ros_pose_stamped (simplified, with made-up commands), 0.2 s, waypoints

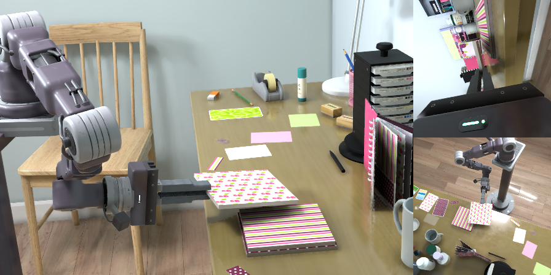R 428 -12 62, 92 38 -14, -13 -5 -99, 8. Camera 579 -1188 606, -11 93 -35, 99 9 -6
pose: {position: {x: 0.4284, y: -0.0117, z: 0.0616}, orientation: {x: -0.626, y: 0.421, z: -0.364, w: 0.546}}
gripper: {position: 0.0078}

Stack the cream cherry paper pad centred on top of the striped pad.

pose: {position: {x: 0.4623, y: -0.0481, z: 0.0602}, orientation: {x: -0.598, y: 0.456, z: -0.402, w: 0.522}}
gripper: {position: 0.0000}
